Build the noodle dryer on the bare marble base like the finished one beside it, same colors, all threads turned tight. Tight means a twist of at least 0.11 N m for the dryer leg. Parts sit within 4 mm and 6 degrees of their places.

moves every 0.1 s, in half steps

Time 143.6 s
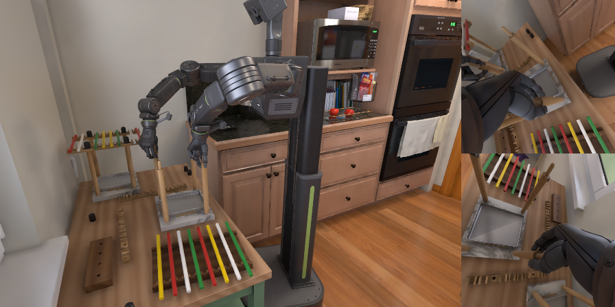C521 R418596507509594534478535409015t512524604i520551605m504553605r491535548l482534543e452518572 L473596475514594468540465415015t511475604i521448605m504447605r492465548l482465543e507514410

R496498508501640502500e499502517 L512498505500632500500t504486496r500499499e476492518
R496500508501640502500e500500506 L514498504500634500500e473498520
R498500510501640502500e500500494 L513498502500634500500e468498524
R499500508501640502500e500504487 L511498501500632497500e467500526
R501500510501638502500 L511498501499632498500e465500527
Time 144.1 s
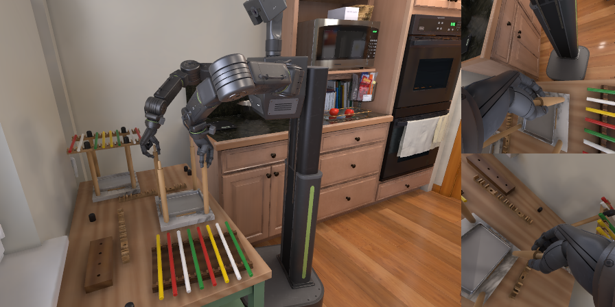C521 R417596507534594509410535475015t512525604i520552605m504553605r491535548l482534543e452517574 L473596475481594471451465420015t513476604i520449605m504448604r492464547l482465543e502513414

R502500512501638502500 L512500498499632498500e465502530
R505500512501640502500 L510500497499634498500e466498528
R506500510500640500500e505498454 L507498496499634498500i498506498m501505498e466494531
R506500510502640499500e507504452 L506498495499634498500e467484533
R508500509502638499500e509502448 L503498495499632498500e472482529
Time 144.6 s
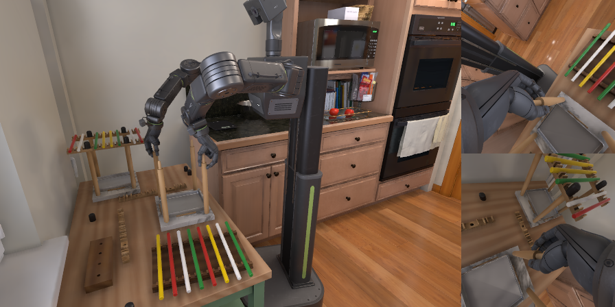C521 R417596507524594475434535566015t512525604i520552605m504553605r491535548l482534543e453516567 L474596475466594501406466499016t515477605i520449605m505448604r492464547l482465543e495512419

R509500508502638499500e511502451 L503498495498632501500
R511500507500640500500e513498447 L500498497498632501500t499484495m500504499e481480521
R511500504500640500500e511506454 L499500496498634501500e481464530
R513500502500632500500e512502456 L497500497497626500500
R508498504500592500500e509500464 L497500500497590500500
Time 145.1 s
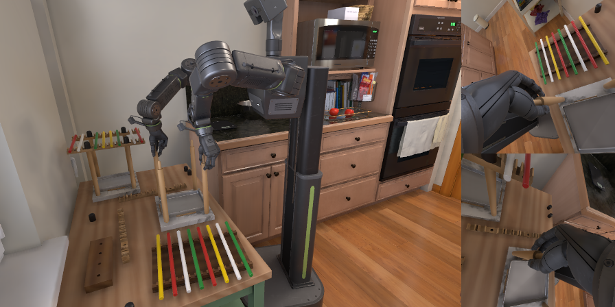C521 R418596508492594466523535591015t513524604i520552605m504552605r491535548l482534543e455516557 L473596474481594528446466577016t515476605i520448605m505448605r492464547l482465543e491506424

R505498503
R504498502500514500500 L503500503
Lt497484495
Rt502514496r500501499l500501499
Rt501511497i499496499m500495498 Lt498488497i499505499m500503499
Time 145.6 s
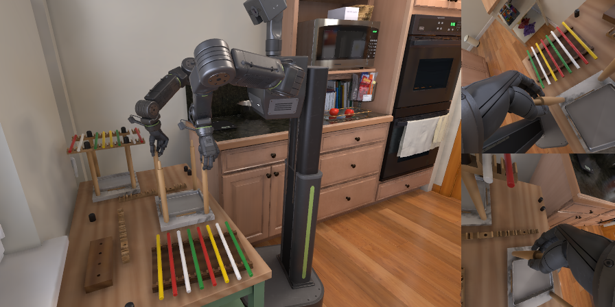C521 R418596508488594468534534588015t513524604i520552605m504553605r491535547l482535543e456515555 L473596474485594530456466583016t514476604i520448605m505448605r492464547l482465543e491504425

R503498503500496500500t500504499i500499499m500498499r500501500l500500501 L503500503501496502500t500496499i500502500m500501500
R503498503500492500500t500499500i500501500m500501500r500499501l500499501e500510506 L503500503501492502500t501501500i500499500m500499500
R503500503500488500500t500499500i500501500m500502500e498516507 L503500503501490502500t500501500
R501500504498480501500t500498500i500502500m500503500 L504500505500482500500t500502500i500498500m500498500
R498500504498446501500t500498500i500502500m500503500 L505498506500448500500t500502500i500498500m500497500e500506497
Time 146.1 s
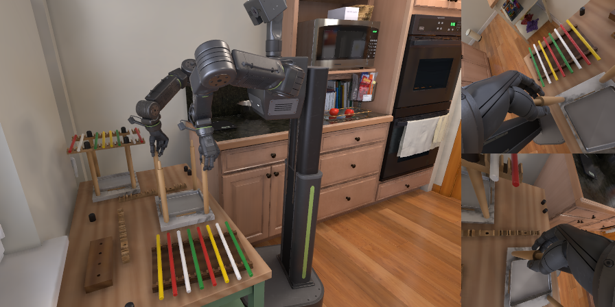C521 R418596508491594467525534591020t513522605i520554605m504555605r491534548l481534544e455516556 L474596475482594529449466579020t515479605i520445606m505446605r492464547l482465543e491505425

R495496504498406501500t500497500i500503500m500503500e494496521 L505498506500410500500t500503500i500497500m500496500e500508494
R496498501500376500500 L506498508500382500500t500502500e504512492
R496498501500366500500t500499500i500502500m500502500r500500502l501500501 L505500509500372500500t499501500i500497500m500498500r500501502l500501501e510516484
R496498498500364500500i500502500r500500503l500500503 L505498509500370500500r500502505l500502504e513514484
R496498498500364500500m501501500l500499502 L502500509500370500500t498500500m500499501r500500504l500501504e517518477
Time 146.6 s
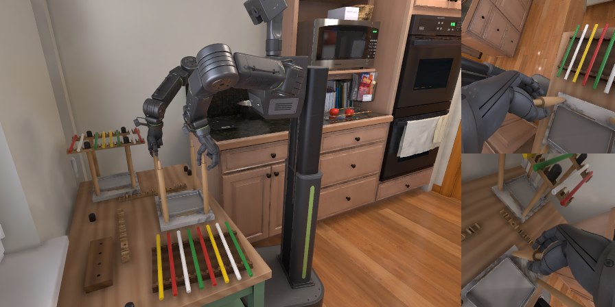C521 R417596507521594473443534574026t513519605i520558605m504558605r492534550l482534546e454513562 L474596475466594504407466510026t514481605i520442606m505443605r492466550l482467545e492507423

R499498496500362500500r500500505l501498503e492512546 L502500509500370500500t499499500r500500503e527530464
R499498496500362500500l501499503 L499500508500370500500t499499500l500500501e531530463
R500500494500364500500 L498498507500370500500r500500502l500500501
R502500496498364501500r500500502 L498498507500370500500l500500501e529504473
R503498495498364501500l500500501 L498498507501370502500r500500502l500500501e532510473
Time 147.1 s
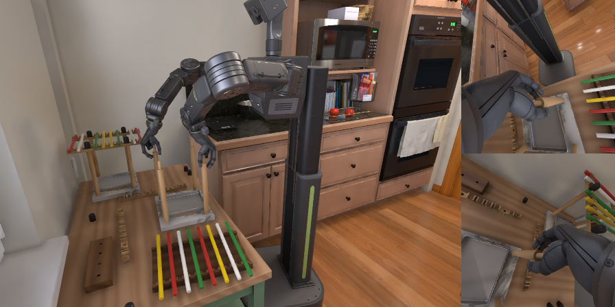C521 R417596507534594505407535488026t513520605i520558605m505558605r492534555l482533549e452515571 L473596475478594473440465428026t513480605i520441606m505442606r492465553l482466548e498512416

R505498496497362500500l500500501 L497498505501370502500l500500501
R507500496500364500500 L495500504503370500500r500500501
R506498498500364500500 L494498502502370499500r500501501l501501502
R509500498500362500500 L496500501502370499500r500501501
R508498501500362500500e503538495 L496498501500370500500
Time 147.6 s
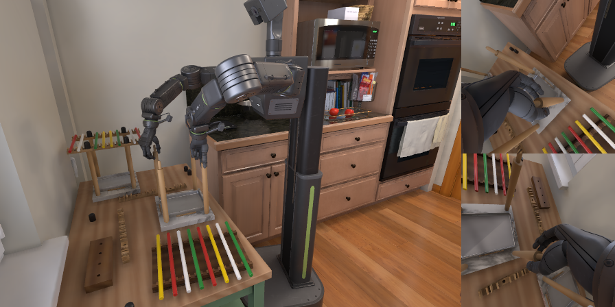C521 R418596507514594532463535414026t513520605i520558605m505558605r492534556l482533550e452522576 L473596475510594467527465410026t513480605i520441606m505442606r492466555l482467550e505514411

R510498502499362498500 L497498500501370502500
R510498502499362498500 L496498498501370502500
R511500504499362498500e506526461 L497500497501370502500
R510500505498362501500e505514454 L499500496500368500500
R508500506498362501500e506500445 L499500496500368500500
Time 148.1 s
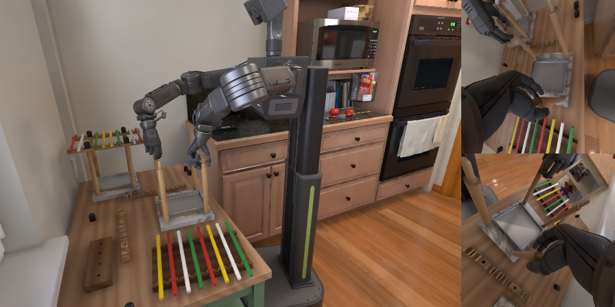C521 R418596507480594528556534424026t513520605i520558605m505558605r492534556l482533550e453528570 L473596475533594490590465473026t513480605i520441606m505442606r492466555l482467550e509518409

R506498508500362500500e508490438 L500498494500368500500e478512511
R506498508500362500500e509474437 L502498496500370500500e470500517
R505498509500362500500e511470441 L505498496500370500500e455472530
R502498512500362500500e512466446 L506498498498370501500e444452542
R499498511500362500500e513464450 L506498498498370501500e442442549
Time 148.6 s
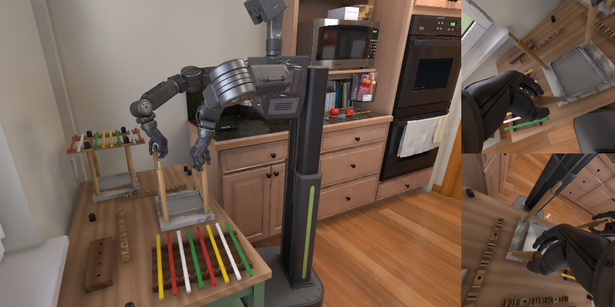C521 R418596507466594500594534500026t513520605i520558605m505558605r492534556l482533550e455523559 L473596475529594520578465552026t513480605i520441606m505442606r492466555l482467550e502516413

R499496511500362500500e510464460 L506498498498370501500e446448554
R498496510500370500500e509472474 L506498498500376500500e456456547
R501498507500408500500 L506498500499412498500
L504498502499454498500
hold
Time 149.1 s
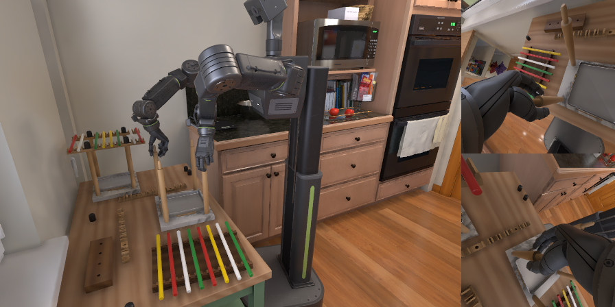C521 R418596508477594475564534569026t513520605i520558605m505558605r492534556l482533550e456517554 L473596475507594534518466592026t513480605i520441606m505442606r492466555l482467550e494508421

hold
hold
R503498503500500500500t500504500i500499501m500497500 Lt500496500i500504500m500504500
R503498503t500506500i500496501m500495500 Lt500494500i500507500m500506500
Rm500495500 Lm500506500
Rt500500499i500493500m500495500 Lt500495500i500502500m500506500
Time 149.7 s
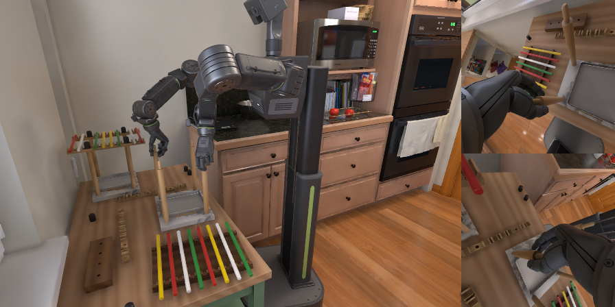C521 R418596507477594475564534569019t513523605i520555606m505554605r492534556l482533550e456517554 L473596474507594534518466592018t513476605i521445606m505446606r492466555l482467550e494508421

Rt500499499i500493499m500495500 Lt500496499i499504499m500503499
Ri500493500m500495500 Lt501490497i499507498m500505497r500500499l500499499
Rt500507499i499497499m500499499 Lt501486495i499508497m499507496r500500497l500500498
Rt501514497i499496498m500497498r500500497l500501498 Lt501489497m499507497
R501498502500508500500t501519495i498494497m500495497l501500498 L501498502500508500500t501488496l501500498
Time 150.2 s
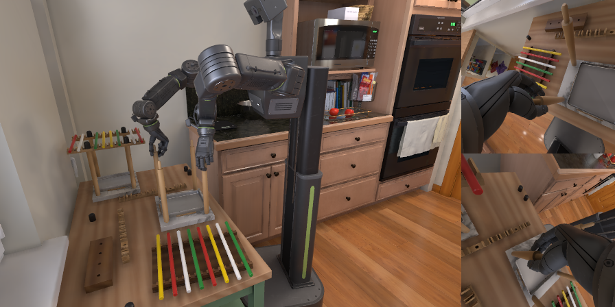C521 R418596508477594475564534569016t513523604i520552606m506552605r492534554l482533549e456517554 L473596474507594533518466592016t513475604i521447605m505447606r492466553l482467548e494508421

R504498499500546500500t501516495l501501498 L500498503500544500500m500507497r500500498l501499498
R506498498500592503500t501516496i499492498m499492497r500500498l501501498 L498498504500586500500t501487496r500500498e512484492
R507498496500624503500r500500498 L495498507501618502500i498508498m500507497r500500498l500500498
R505498496498636501500i499492497r500500498l500500498e494526524 L496498508501630502500t501486496m500508497r500500498l500500498e529496475
R505500496499638498500 L498498510500632500500r500500498e540524458
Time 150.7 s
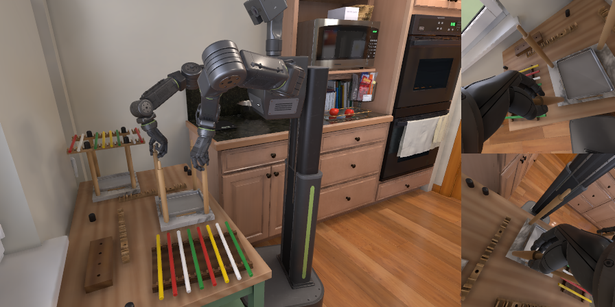C521 R418596507466594498594534507015t512524605i521551606m505552605r492534551l482534546e455520556 L473596474527594521574466558015t513474604i520446606m504447606r492466550l482467545e497506419

R502500496499638498500t503516495r500500498l500500498 L499498511500632500500r500499498l500500498e550550450
R502500496500638500500 L500500513500632500500l500499498e554564449
R500500497501640502500e490500547 L502500512501632502500e544540463
R499498498498640501500i498493498r500501498l500501499 L505500512501632502500e532526478
R496498501498640501500e492500549 L506498513500632500500r499499499e518506487
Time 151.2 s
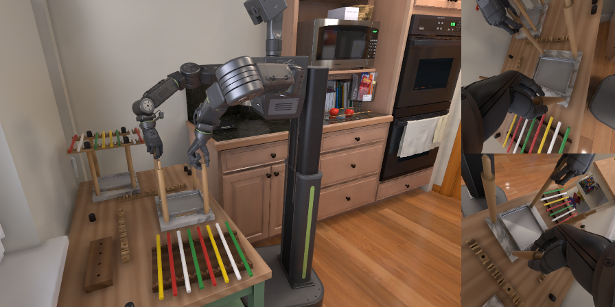C521 R418596506481594529552535422015t512523605i520551605m505552605r492535548l482534544e453520565 L472596475532594488589466469015t512474604i520447606m504447606r492465548l482466543e506514410

R496498501498638501500 L508498512502632499500e509506495
R495498504500638500500e495496538 L509498511502632499500e500500500
R497498505500638500500e499494533 L511498509502630499500e491496505
R497500505500640500500r500501499l500500499e499500527 L512498508500632500500
R498500507501640502500e500498516 L512498508499632498500
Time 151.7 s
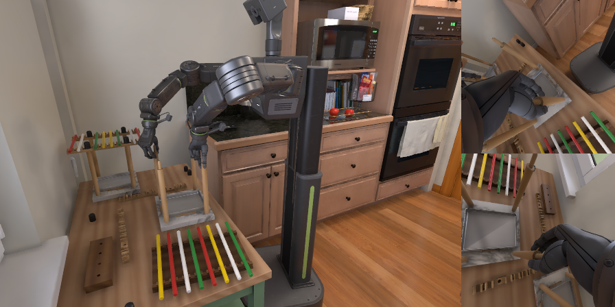C521 R417596506516594531459535416015t512524604i520551606m504552605r492535547l482535543e452518573 L473596475507594467522466409015t512475605i520447605m504447605r491465547l482466543e506514410

R499500508501640502500e500502506 L512498505499632498500
R499500508501638502500 L514498504499632498500
R501500510501638502500e501506489 L513498502500632497500
R503500510501638502500 L513498500499632498500t502487496i499506498m501506497r500499499l500499500
R503500510501640502500 L512498498499632498500t502485495i499506498
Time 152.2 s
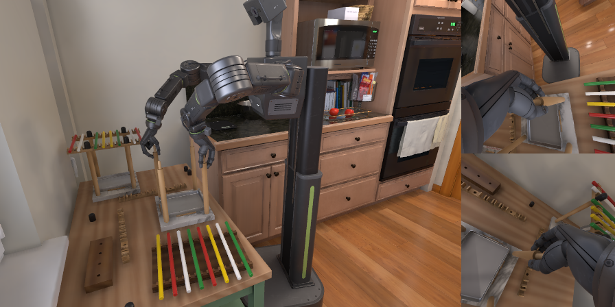C521 R417596507534594501406534494015t512524604i520551606m504552605r492536547l482535543e452517574 L473596475475594476435466432016t513476605i520448605m505448605r491464547l482465543e501514414

R506500510503640500500e505502459 L510498497499632498500t502484495e465496530
R508500509502640499500e505498451 L509498495499632498500i499507498e465486533
R508500509502640499500e507500449 L506498495497632500500t501484495e464478535
R509500508502640499500e509502448 L505498493497632500500e469480534
R511500507503638500500e510502444 L503498495497632500500e477484525
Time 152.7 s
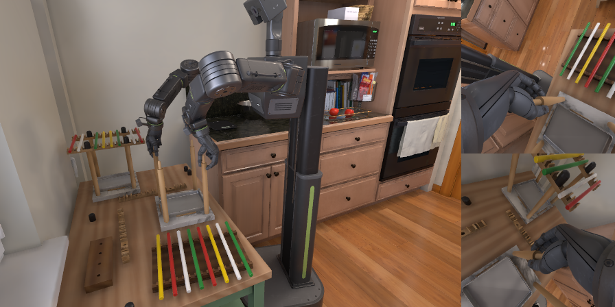C521 R417596508519594470449535579015t513524604i520551606m505552605r492536547l482535543e453516565 L473597475466594508408466517015t514476605i520448605m505448605r491464547l482465543e494511420

R512500505502638499500e512498443 L500498494497632500500e476474531
R511500504502634499500e511506451 L499498496498628501500e481464530
R511500501502628499500e512508456 L497498497498622501500
R508500501502594499500e512502461 L499498498498588501500
R506498500500552500500 L500498500498548501500
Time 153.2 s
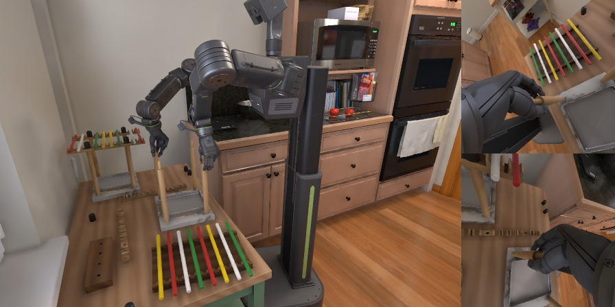C521 R418596508489594468530534589015t513524604i520551606m505552605r492536547l482535543e456516555 L473597474483594530453466581015t514475605i520447605m506448605r491464547l482465543e491505425

hold
hold
L503498503500500500500
hold
L501498502
Lt499484495
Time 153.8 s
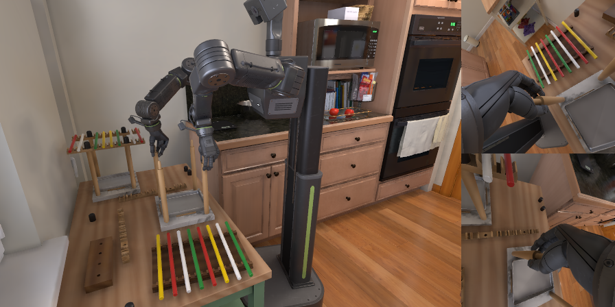C521 R418596508488594468534534588015t513524604i520551606m505552605r492536547l482535543e456515554 L473597474485594530456466583015t514475605i520447605m506448605r491464547l482465543e491505426

Rt501513497i498493498m500493497 Lt499487496i499506498m500505498
R503500503500496500500t501506499i499497499m500497499 L503498503500496500500t500494498i499503499m500502499
R503500503500492500500t500499500i500501500m500501500 L503498503500492500500t501500500i500499500m500499500
R503500503500490500500e498512507 L503498503501490502500t501501500i500499500
R503498503500486500500t500499500i500502500m500503500e496516511 L503498503501486502500t501502500i500499500m500498500
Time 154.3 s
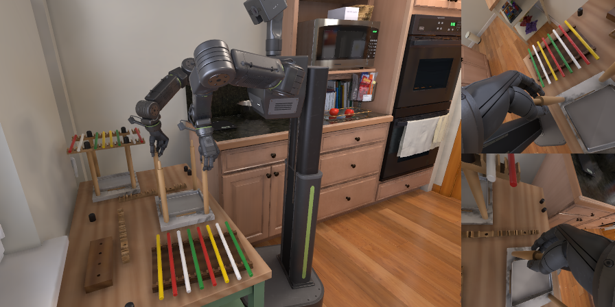C521 R418596508489594468530534589019t513522605i520553606m505553605r492536547l482535543e456515555 L473596475483594530452466581019t513477605i521445606m506446605r491464547l482465543e491505426

R500498503498454501500t500498500i500502500m500503500 L505500503500456500500t500502500i500498500m500497500
R497500503498414501500t500496500i500505500m500505500 L507500505500418500500t500504500i500496500m500496500
R494498502500380500500i500506500m500504500r500498502l500499501 L506498508500388500500e505514490
R493498501500366500500t500499500i500504500r500498505l500499504 L504498507500374500500t500502500r500500501l500500501e510512487
R494498500500364500500t500501500m501501500 L504498507500370500500i499499500r500501503l500502502e513512484
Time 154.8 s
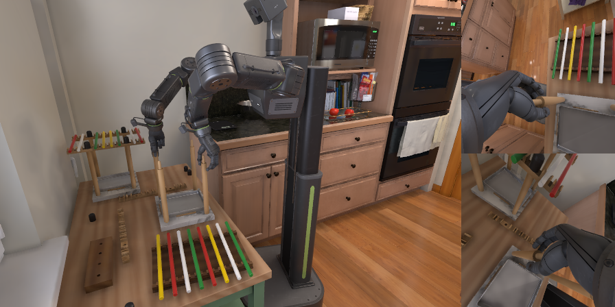C521 R417596508514594469462534586028t513519605i520559606m505558605r492534550l482534545e454514560 L473596475468594512412466532026t513480605i521441606m506442605r491464547l482465543e492507424

R496498498500364500500l501499505 L504500507500370500500t499500500i499500500l501502505e516512481
R497498497500364500500i500499500r500500502e490508547 L503498510500370500500r500502505l500501503e524526472
R499498496500362500500 L502500509500370500500r500500503e528532468
R500498494500362500500r500500502l500500502e491540557 L499500508500370500500r500500503l500500501e533526464
R500498494500362500500 L498498507500370500500r500500502
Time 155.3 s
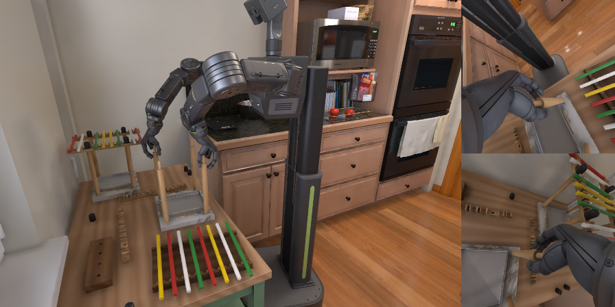C521 R417596507534594497407534511026t513520605i520558606m506558605r492534554l482533550e453515569 L474597475472594479425466444027t513481605i520441606m506442605r492465553l482466547e497512418

R503498495497364500500r500500502 L495498507501370502500t500499500l500500501e529502475
R505500496497364500500 L495498507501370502500r500500502l500500501e534512472
R507500496499364498500 L495500504501370502500l500500501e533518474
R507498496500364500500 L497498503502370499500r500500501
R509500498500362500500 L496498501502370499500l501500501
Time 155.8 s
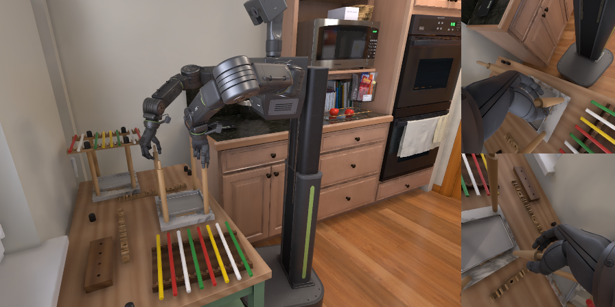C521 R418596507521594528443535426026t513520605i520558606m506558605r492534555l482533550e452522576 L473596475502594466505466406026t513480605i520441606m506442605r492466555l481466549e504514412

R507498499498362501500e503536495 L496498501500370500500
R508500501498362501500 L497500500500370500500
R510498502497362500500 L496500498501370502500
R511500504500362500500e506522461 L497500497501370502500l500501501
R510498505500362500500e505514451 L496498495501368502500
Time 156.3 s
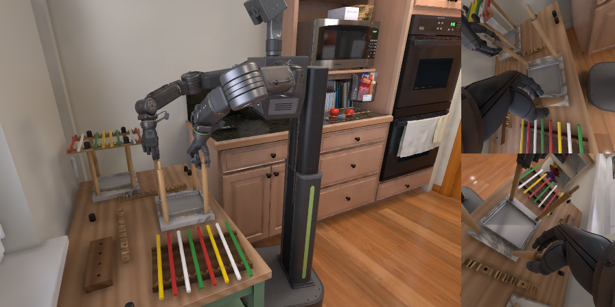C521 R418596507487594532535535413026t513520605i520558606m506558605r492534555l482533550e453529573 L473597475530594482581465452026t513480605i520441606m506442605r492466555l482467550e508518409

R508498506500362500500e506504442 L499498496500368500500
R508498506500362500500e508488441 L502498496500368500500e482514510
R506500508500362500500e509470437 L502498496498370501500e472504516
R505498509500362500500e509464437 L503498497498370501500e457480526
R502496512500362500500e512466443 L505498496498370501500e444452545
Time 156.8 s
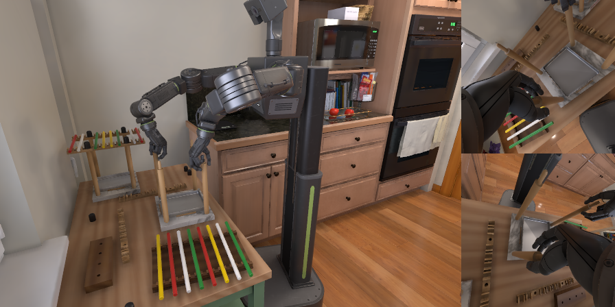C521 R418597507466594505593534487026t513520605i520558606m506558605r492534555l482533550e454525561 L473596475531594515584465541026t513480605i520441606m506442605r492466555l482467550e505520411

R501496510500362500500e513464450 L506498498500370500500e439434552
R499498511500362500500e512466458 L506498498500370500500e443438556
R498498510500366500500e509470471 L506498498500372500500e453450550
R501498507500400500500 L507498499497404500500e466464537
R502498506500444500500 L504498499497446500500
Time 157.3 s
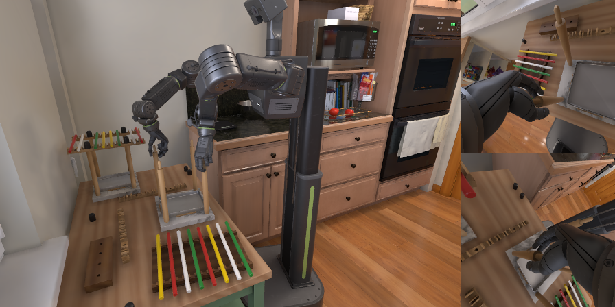C521 R418596507476594475566534566026t513520605i520558606m506558605r492534555l482533550e456518554 L473596474508594533522466591026t513480605i520441606m506442605r492466555l482467550e494508421

hold
hold
hold
Rt499503500i500496500m500498500 Lt500498500i500503500m500501500
Rt499506500i500493500m500495500 Lt500495500i500506500m500505500
Rt500506500i500493500m500495500 Lt500495500i500506500
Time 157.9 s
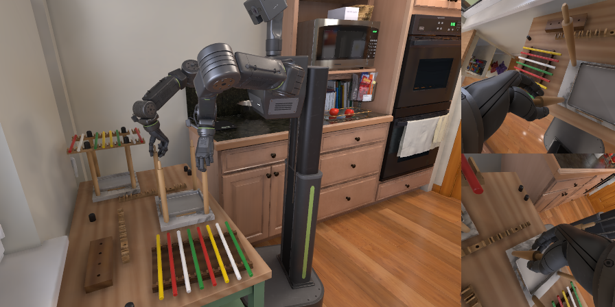C521 R418596508477594475563534569023t513521605i520556606m506557605r492534555l482533550e456517554 L473596474507594533518466592024t513479605i520443606m506443605r492466555l482467550e493507422

Rt500501500i500493500m500494500 Lt500495500i500506500m500505500
Ri499498499m500494500 Lt500500499i500502499m500505500
Rm500494500 Lt500496499i500504499m500501500
Rt501508498i499494498m500498498 Lt501490497i499506498m499503498r500500499l500500499
Rt501515496i499492498m499496497r500500498l500500498 Lt501485496i499508498m499506497r500500497l501500498
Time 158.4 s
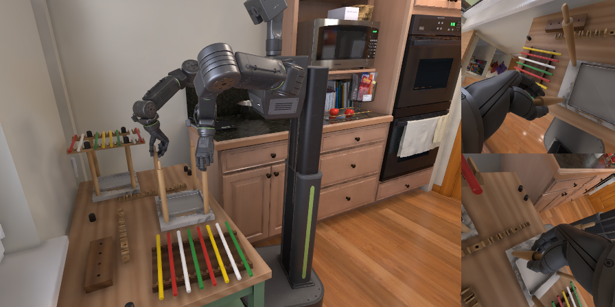C521 R418596508477594475564534569018t513521605i520551606m506551606r492534555l482533550e456517554 L473596474507594533518466592017t513476604i520447606m505447606r492466555l482467550e493507422

R501500502500504500500t501517495i499491498m499494496 L503500503500504500500t501488497i499507498m500505498
R503498500500538500500t501514497i499492498m499495498r500500497l501500498 L501500504500536500500m500505498l501500498
R506498498500584500500t501513497l501501498 L498500504500578500500r500500498l501500498e509486495
R506498495500620500500r500500498 L495500507500614500500t501488497i498507498m500506498r500500498
R506500495498634501500m500494498r500500498l500500498e494528521 L496498508502628499500i498508498r500500498l500500498e527498477
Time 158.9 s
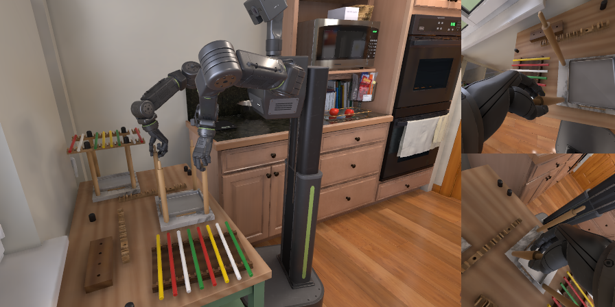C521 R418596507469594486585534539015t511523605i521550606m505552605r492534552l483534547e456519554 L473597474519594528550466579016t513475604i521447606m505447605r492466551l483467547e495505421

R503500495498638501500e491522529 L498498510502632499500t501487496m500506497r500500498l500500498e542528457
R502500496498638501500t503513497r500500498l500500498 L499500511500632500500t501485495i498509497m500508496r500500498e553560445
R500500497500640500500t503514496i497492497r500500498 L501500510501632502500r500500498l500499498e557562447
R500500497500640500500t504516495i497491497m500494497r500500498l500500498e491500542 L502500512501632502500t502486496r500499498e550552457
R497500500500640500500t504518495i497490497m500493497r500501498l500501498 L503500510500632500500m500508497e535526473
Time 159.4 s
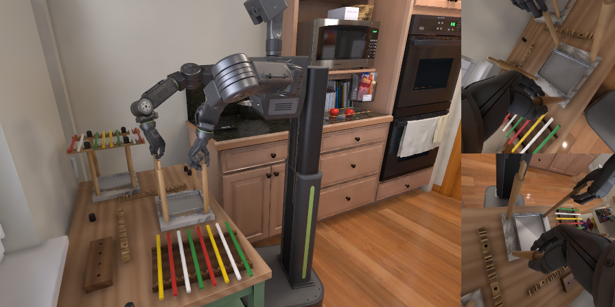C521 R418596506472594521576535446015t511523605i521550606m505551605r492534549l482534545e454520562 L473597475534594500594466501015t512475604i520447606m505446605r492466548l482467544e505514411

R497500500498638501500e490498547 L505500512500632500500e521512485
R496500501498638501500e493492545 L506500510500632500500e509504495
R497500503498638501500t504517495r499501499e492498543 L509500511502632499500
R495500504500640500500e496492532 L511498509502632499500r499499499l500499499e491490505
R497500505500640500500e498496525 L511498507500632500500e482486513
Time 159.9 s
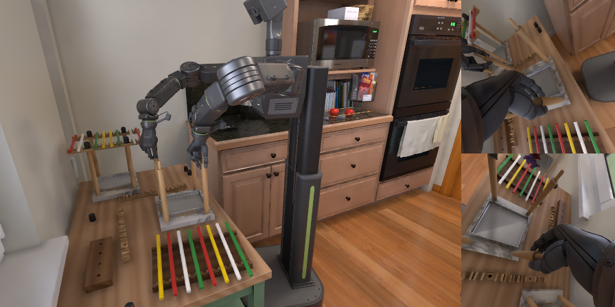C521 R417597506504594534491534407015t510523605i520550606m504551605r492535547l482535543e452519572 L473597475519594471551466421015t512475605i520448605m505447605r492465548l482466543e507514410

R496500508501638502500e499494514 L511498507500632500500e474490519
R499500508501638502500e501498510 L511498504500632500500
R501500510501638502500 L511498504499632498500
R501500510501640502500t506517495i498490496r500501500e501506492 L511498501499632498500
R503500510503640500500 L511500501499634498500
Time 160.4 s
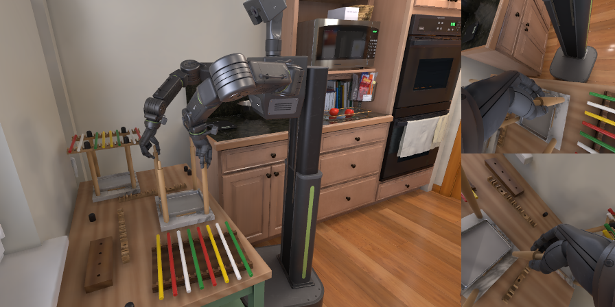C521 R417597507532594513414534461015t510524605i521550606m504552605r491535547l482535543e452517574 L473597475486594469462466414016t513476605i520448605m505448605r491464547l482465543e502513414

R503500510503640500500 L512500498499634498500
R506500510503640500500 L510498497499634498500e466498528
R508500509503640500500e505498454 L509498495498632501500t500483495i499506498m500505498e469492529
R509500508502638499500e505500451 L506498495498632501500e469484531
R509500508502638499500e509502448 L503498495498632501500e469480534
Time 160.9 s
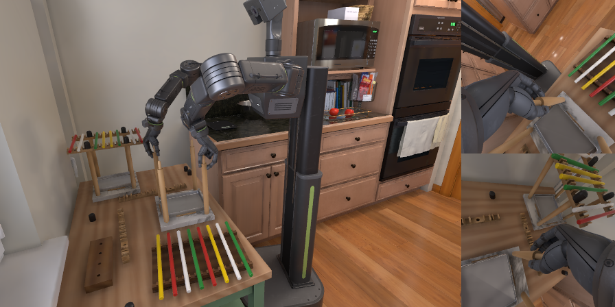C521 R417597507529594482419535548015t511524605i521550606m505552605r491536547l482535543e453517568 L473597475467594492409466476015t514476605i519448605m505449604r491464547l482465543e495512419

R511500507502638499500e511500448 L502498493497634500500
R512500505502638499500e511500441 L500498494497632500500
R511500504502634499500e511504448 L499500496497628500500
R511500501502628499500e512508456 L497500497498622501500e482466528
R508500501502602499500e513502463 L499500498498598501500t498484495i499508498
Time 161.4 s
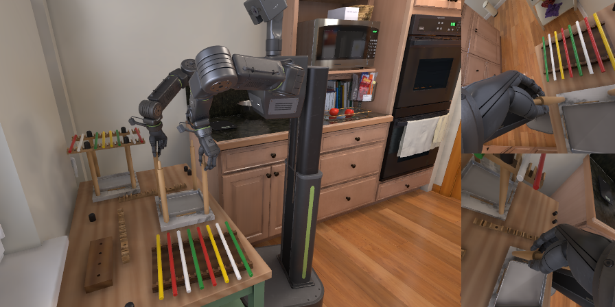C521 R418597508500594465500535594015t512524605i521550606m505552605r491536547l482535543e455516558 L473597475475594524430466563015t514476605i520447605m505449604r491464547l482465543e491508424

R506500500500562500500 L500498500498558501500
L501498502498524501500
hold
hold
hold
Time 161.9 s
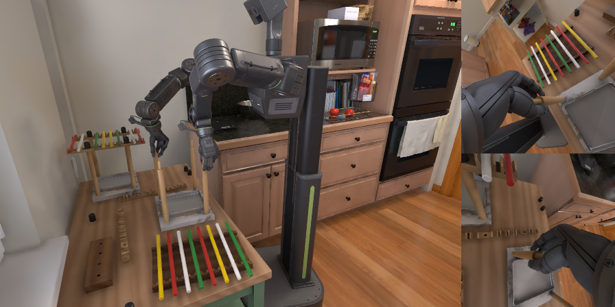C521 R418597508488594468534534588015t512524605i521550606m505551605r491536547l482535543e456516555 L473597474485594530456466583015t514475605i520447606m505448605r491464547l482465543e490505426

R503500503500494500500t503509498i498494499m500496499 L501500502500496503500t498492498i499504499m500502499
R503498503500490500500t500499500i500499500m500499500 L501500502501492502500t500501500i500501500m500501500
R501500502500488500500i500501500m500501500 L503500503501490502500i500499500m500499500
R501500502500484500500t500499500i500502500m500502500e498514507 L503500503500482500500t500501500i500498500m500498500
R500500503500462500500t500499500m500503500 L504498505498448501500t500501500i500497500m500497500e498504501
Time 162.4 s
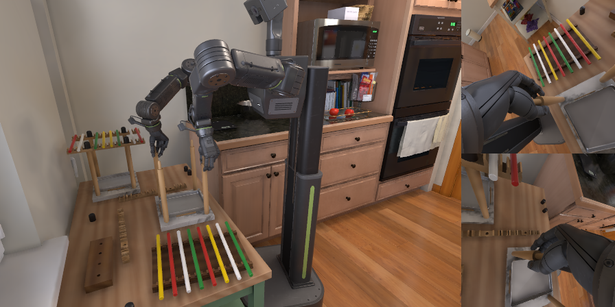C521 R418597508490594468527534590019t512522605i521553606m505553605r491536547l482535543e456516555 L473597474482594529449466579019t514478605i520445606m505447604r491464547l482465543e491505425

R498500504500436500500t500497500i500502499m500504500 L505498506500408500500t500502500i500497500m500496500
R497498503500418500500t500496500i500508499m500505500r500500502l500500501 L506498508500382500500t500504500i500496500e507512489
R497498500500412500500t501498500i499507499r500499503l500499505 L506500508500372500500t500503500m500497501r500501502l500501502e510514484
R497498500500412500500t501500500i499504500r500498506 L504500507500370500500t499501500r500502505l500501504e511512485
R498498501500412500500t501501500i499500500m501501500l500499502 L502500509500368500500i500500499r500500504e521526472
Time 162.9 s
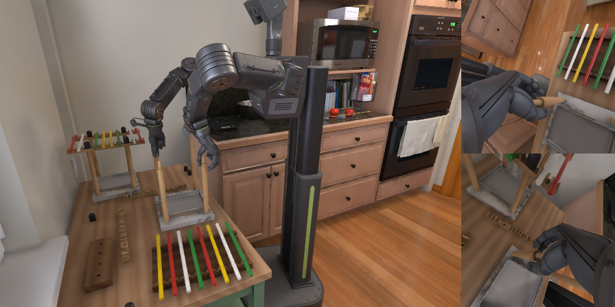C521 R417597507511594468470534589027t512519605i520560605m505558605r492534552l482534547e455515559 L474597475466594504407466510027t514481605i520441606m505442605r491466550l482466545e492507423

R498498501498412501500r500500503l500500501e493500529 L502498509500370500500m500499500r500500502e527532467
R498498501498412501500t500501500r500500502l500500501 L501498507500370500500r500500502l501501503e530526467
R499498498499412498500r500500502 L498498507500370500500
R499498498500412500500l500500501 L496498508500370500500r500500502e531520471
R500500497500412500500e493514532 L496500508500368500500r500500502l500500501e537522466
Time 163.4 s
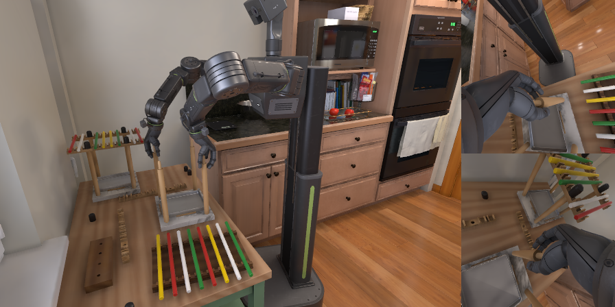C521 R417597507528594480425534556026t513520605i520559605m506558605r492534555l481533548e453514565 L473597475476594475434465434027t513481605i520441605m505442605r491466553l482468549e498512417

R502498499500412500500l501500501 L497500505501368502500l500500501e535516470
R503498497500412500500e493532538 L495498504501368502500
R502498499498418501500 L497498503501378502500r500500501
R501500502498442501500l500499501 L497498503502414499500
L500498503502456499500
